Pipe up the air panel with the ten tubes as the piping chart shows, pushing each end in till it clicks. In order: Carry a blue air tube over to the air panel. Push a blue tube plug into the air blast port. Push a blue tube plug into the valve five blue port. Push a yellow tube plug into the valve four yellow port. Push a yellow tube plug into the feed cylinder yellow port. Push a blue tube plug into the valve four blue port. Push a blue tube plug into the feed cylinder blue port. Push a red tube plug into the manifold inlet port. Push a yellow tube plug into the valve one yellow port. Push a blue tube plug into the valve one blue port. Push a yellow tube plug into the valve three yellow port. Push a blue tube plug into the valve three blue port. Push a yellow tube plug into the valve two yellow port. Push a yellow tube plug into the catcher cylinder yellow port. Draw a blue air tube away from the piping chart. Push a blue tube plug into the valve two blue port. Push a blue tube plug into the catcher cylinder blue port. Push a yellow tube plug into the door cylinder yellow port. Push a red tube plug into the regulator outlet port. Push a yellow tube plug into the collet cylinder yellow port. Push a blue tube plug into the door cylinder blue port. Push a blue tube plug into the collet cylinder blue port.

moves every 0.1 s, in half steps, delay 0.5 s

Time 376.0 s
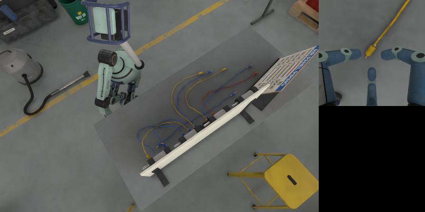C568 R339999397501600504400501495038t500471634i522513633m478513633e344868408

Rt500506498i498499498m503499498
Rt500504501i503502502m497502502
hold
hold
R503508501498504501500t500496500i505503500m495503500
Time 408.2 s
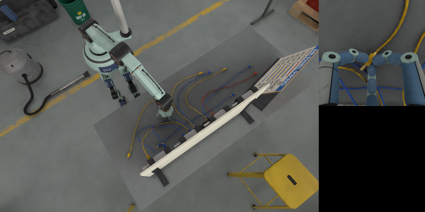C568 R485808352500600500599500513009t500484632i509505629m489506632e430712410

Rt500486501i517509502m485507500
Rt500488500i514508501m486507500
hold
R501496502t500495501i507504503m493505503
R501476502t500495503i505503503
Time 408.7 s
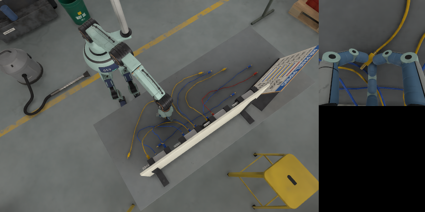C568 R484808352500600500599500513012t500484633i510506631m489507633e430712410

R498452505t500496502
R490430514m498501501
R481420526
R473418539
R467426550
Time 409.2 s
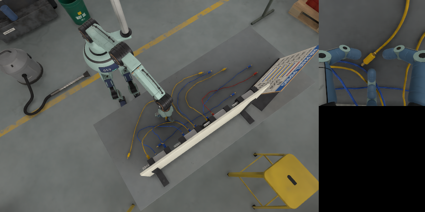C568 R484807352500600500599500513047t500469633i527516634m473516634e430712410

R467440552t500500501
R472458546
R484480527
R494494508
hold
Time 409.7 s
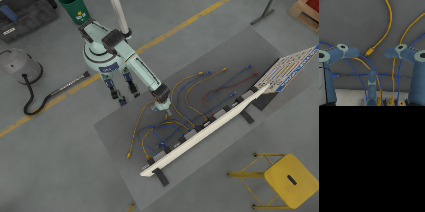C568 R480788359500600499599500513053t500466635i530517635m470517636e425694415

hold
hold
R495502498501506497500
R486506490499520492500
R474510480499538485500
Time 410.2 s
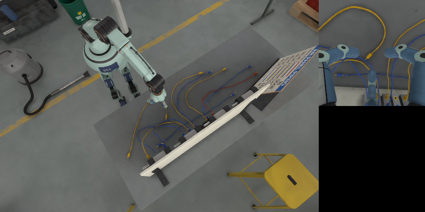C568 R475780367500600500599500513053t500466636i530517635m470517636e420680422

R458512472499560479500
R442512461499580473500
R421512451498598469500
R396508445498616465500
R370504444497628463500
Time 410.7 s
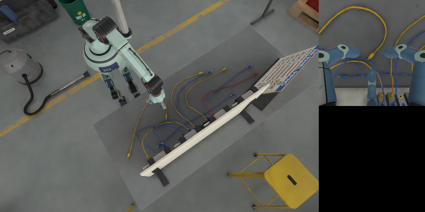C568 R473781365504600499600496503053t500466636i530517635m470517636e419679421

R342500448495636462500
R315496457490642461500
R296490474487644464500
R287488499484636467500
R287486522480626473500
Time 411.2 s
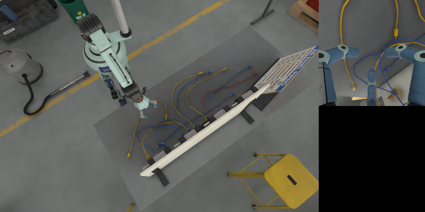C568 R453784352525595484561472426053t500466636i530517635m470517636e404670419

R298488541477612478500
R328486552478594486500
R364486552482574491500
R405488542486552496500
R451494524492528501500
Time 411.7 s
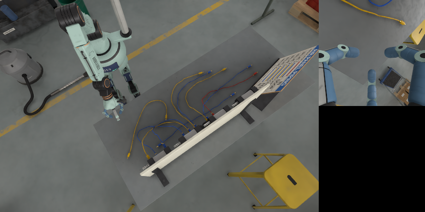C568 R400781345510584447437464431053t500466636i530517635m470517636e384658424

R484500508
R500502500
hold
hold
hold
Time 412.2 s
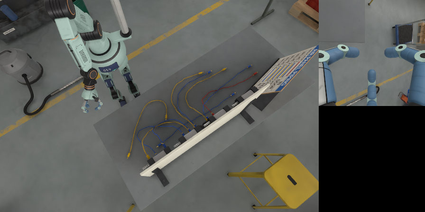C568 R362777357477575438406467495053t500466636i530517635m470517636e374652432

hold
Rt500497502i503501502m498501502
Rt500485509i512507509m488507509
Rt500470512i527516513m473515513
Rt500461508i533520509m467519509
Rt500471503i528516502m472516502
Rt500481498i516509498
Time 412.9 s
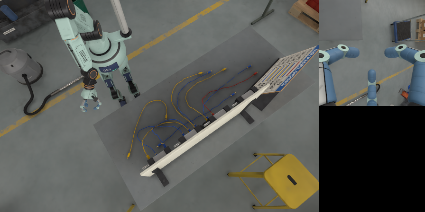C568 R361778357475574438406466497053t500466636i530517635m470517636e374652432

Rm493504498
Rt500496499
hold
Rt500501500i499500500m501500500
R500498500t500513500i489494500m511494500
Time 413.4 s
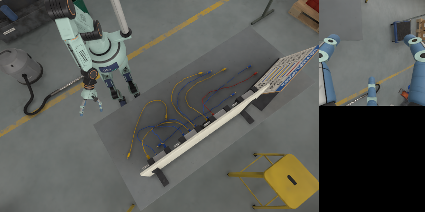C568 R361778357475574438406466497137t500424648i566539648m433538648e374652432

R500494500
R500492500t500511500i491494500m509494500
Rt500507500i491494500m509495500
Rt500505500i490494500m510494500
Rt500505500i490495500m510495500
Rt500506500i490495500m509495500
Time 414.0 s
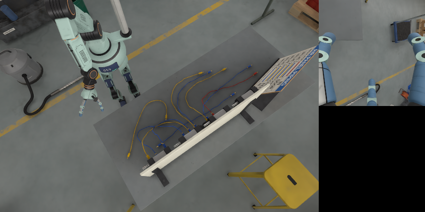C568 R361777357475574438406466497140t500422647i567539647m433539647e374652432

Rt500507500i490494500m510494500
Rt500508500i490494500m510494500
Rt500508500i490494500m510494500
Rt500509500i490494500m510494500
Rt500509500i489494500m511494500
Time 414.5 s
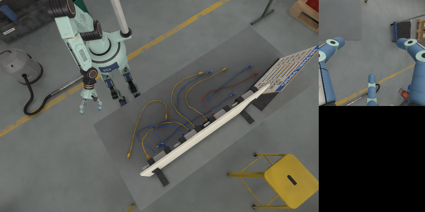C568 R361776357475574438406466497105t500436647i551529647m449529647e374652433

Rt500509500i489494500m511494500 B501501500
Rt500512500i489493500m511494500 B502504502
Rt500512500i490494500m511494500 B503508504
Rt500513500i495497500m505497500 B505513506
R503500501t500513499i496498499m505497499 B507516508
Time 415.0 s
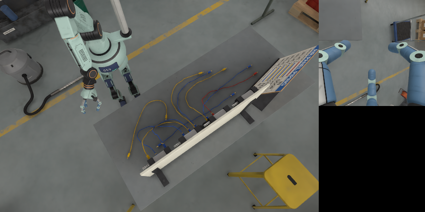C568 R361776357475574438406466497075t500448647i536521647m463521647e374652433

Rt500507499 B509519509
Rt500503499i493496498m507496498 B511523511
Rt500505500i499499500m501499500 B512526512
Rt500504500 B513529514
Ri502501501 B513531515
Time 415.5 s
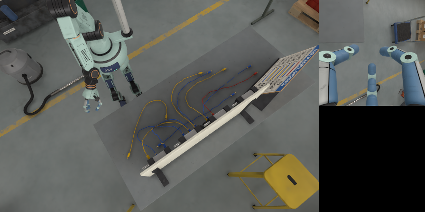C568 R366776357476574437406467496041t500465647i522513647m478513647e378652433

B514534516
Rt500501500 B515535517
B517537518
B517538518
B517539518
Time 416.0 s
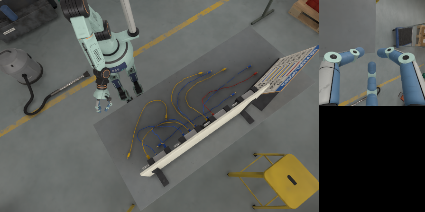C568 R385776355479574437406466492028t500476646i518511646m482511646e394652431

B517539519
B517538519
B517538519
B516537518
B515536517
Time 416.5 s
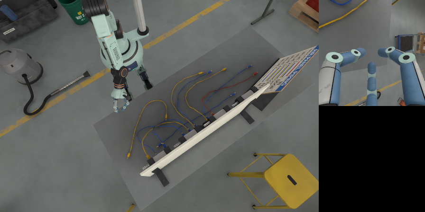C568 R414777355483574435407466486029t500477646i519511647m481511646e418652431

B515535516
B514533515
B513530515
B512527513
B511524512
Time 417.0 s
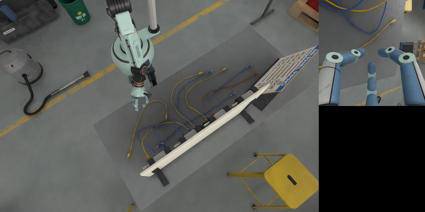C568 R445777356487574434408466480029t500477646i519511647m481511646e443652433

B510521510
R500500500 B508518509
B506514507
B505510505
B503506503
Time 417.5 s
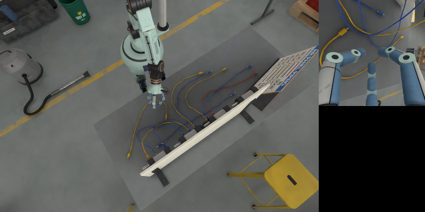C568 R470777359491574434409466474029t500477646i519511647m481511646e464652436

hold
hold
hold
R500516500496500499500
R503536501492500501500
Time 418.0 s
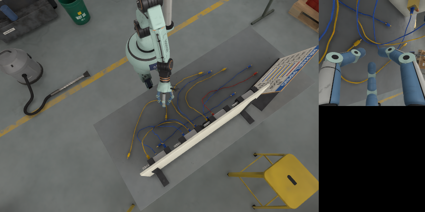C568 R483777361493574433410466472029t500477646i519511647m481511646e475652437

R503556503488498502500
R503570503484498502500
R503576503483498500500
R503570503482498498500
R501556504485498499500
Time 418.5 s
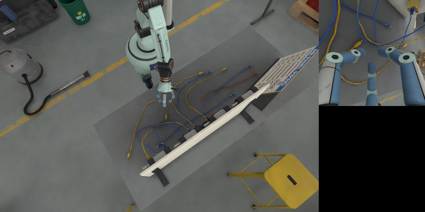C568 R484778361493573432410466472029t500477646i519511647m481511646e476653436

R499542504487500500500
R501522502492500501500
hold
hold
hold
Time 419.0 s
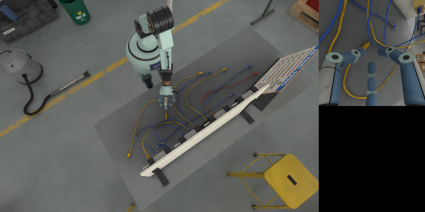C568 R484795362493563423411462476029t500477646i519511647m481511646e487669418

R498504482
R496512463
R494524453
R495534455
R496534472
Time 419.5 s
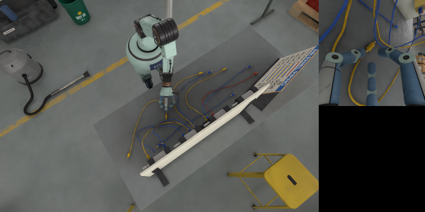C568 R484800362493559419411460478029t500477646i519511647m481511646e491677412

R498530488t500505500i495497500m505497500
R499520496t500510501i489494500m510494500
R497518499t500508502
R497516499t500496501i497498498m500496499
Rt500496500i496498496m502493496
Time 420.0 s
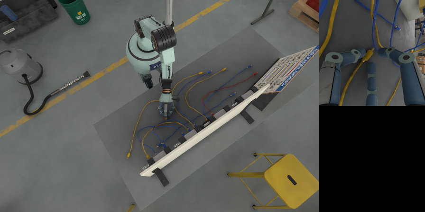C568 R483806352493559419411460478029t500477646i519511647m481511646e489682407

R497514499t500499498i494496494m506490493
Ri494497496m506491495
R498508501t500501501i495497498m507490496
hold
R499506503
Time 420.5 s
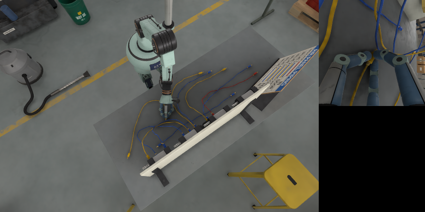C568 R483809351493558419411460479009t500490644i510506646m490512646e489686404

R498506501
R498506501
R498504501
R498502501
R498496501
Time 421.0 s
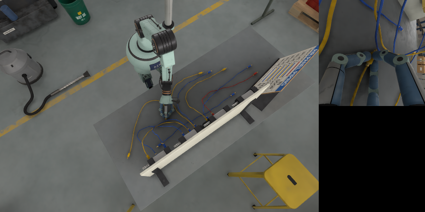C568 R483809351493558419411460479007t500490643i508504644m491511646e489686404

R498488501
R501478502t500503498i500501500m505493496
R501466504t500501499i504502502m498497500
R502456506i504503502m497497500
R500454506
R500458506t500503499i500501500m501497499
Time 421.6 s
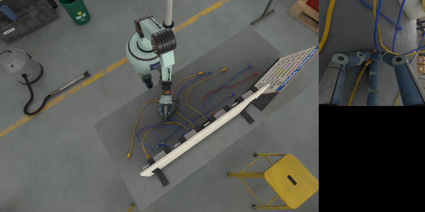C568 R483808351493559419411460478005t500488645i506503643m491509645e488685405

R499472503
R500490500m503498499
hold
hold
R508486504498492501500
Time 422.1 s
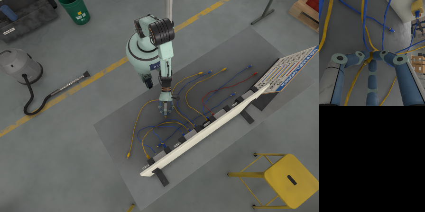C568 R483798353493559419411460478009t500486645i509505644m488508646e486676411

R515472507498484501500
R524464515496478499500
R533462520496472499500
R543466525493470498500i499499500m503498499
R552472528493470498500t500503498i498498499m504497498
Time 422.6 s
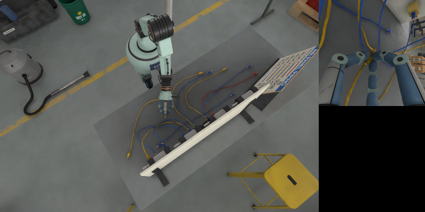C568 R484795353494559419411460478009t500487645i508505644m489509646e485673413

R562480527495468498500t500504498i497498499m505497498
R569486520496468499500t500505498i497498498m506496497
R573494508497468499500t500506498i497498498m506495497
R577498496502468499500t500506497i496498498m507494496
R577504479504472501500t500506497
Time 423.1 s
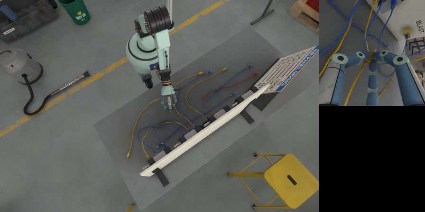C568 R493786358513555417418458460008t500487645i508505644m489509646e483666419

R574510463505476502500t500507497
R567514449505480502500
R559518439505484502500m505493497
R551522433505490502500m506493497
R543524436
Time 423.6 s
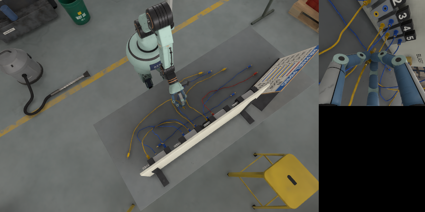C568 R513783360536553423433458439003t500489644i505503642m492510645e485664422

R533520448503498501500t500503499i496497498m507492495
R525516462503500501500
R512508481t500498503i504502504m498498502
R504502494t500498501i503502502m500498500
Rt500500502i503503503m498500502
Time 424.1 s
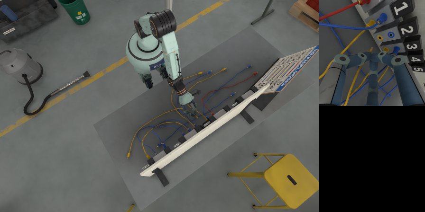C568 R530788345545557432443459428000t500492643i504503642m493508645e489670417

Rt500502499i498499499m503498498
Rt500499500i500501500m501500500
Rt500500501i501501501m499501501
Rt500495501i505503501m495503501
R491502512500496500500t500488501i512507501m488507501
